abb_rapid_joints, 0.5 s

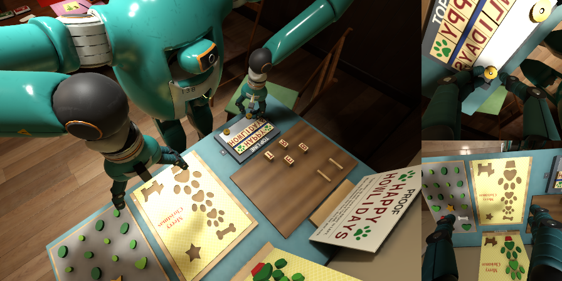R joints 114 90 -91 121 111 -86 -38, 371 -289 265, 0 0 -100, 0 100 0, 126, tips 0 -75 146, 12 74 147, -12 74 147. L joints 105 56 -115 141 -110 56 -38, 257 149 48, -1 -1 -100, -83 -55 1, 25, tips 0 22 146, 12 -21 147, -12 -20 147. Torso joints 477. Base. Camera 572 -279 664, -43 31 -85, 63 78 -3
T_ROB_R: MoveAbsJ [113.8,90.4,-90.6,121.1,111.0,-85.7,-37.9], vmax, fine, tool0;
T_ROB_R: g_MoveTo 126.1;
T_ROB_R: Set_thumb [0.0,-74.9,145.6];
T_ROB_R: Set_index [11.5,73.6,146.7];
T_ROB_R: Set_middle [-11.5,73.6,146.7];
T_ROB_L: MoveAbsJ [104.7,55.6,-115.3,140.8,-109.8,56.3,-37.8], vmax, fine, tool0;
T_ROB_L: g_MoveTo 25.2;
T_ROB_L: Set_thumb [0.0,21.9,145.6];
T_ROB_L: Set_index [11.5,-20.6,146.6];
T_ROB_L: Set_middle [-11.5,-20.1,146.8];
Set_torso [476.8];
Set_base [0.0,0.0,0.0];

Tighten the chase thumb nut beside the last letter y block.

T_ROB_R: MoveAbsJ [113.5,90.2,-90.8,121.0,110.9,-85.5,-38.0], vmax, fine, tool0;
T_ROB_L: MoveAbsJ [96.8,57.7,-106.8,140.5,-109.7,62.9,24.2], vmax, fine, tool0;
T_ROB_L: g_MoveTo 25.1;
T_ROB_L: Set_thumb [0.0,22.1,145.5];
T_ROB_L: Set_index [11.5,-20.2,146.5];
T_ROB_L: Set_middle [-11.5,-20.2,146.8];
Set_torso [477.8];
Set_base [0.0,-0.1,0.0];
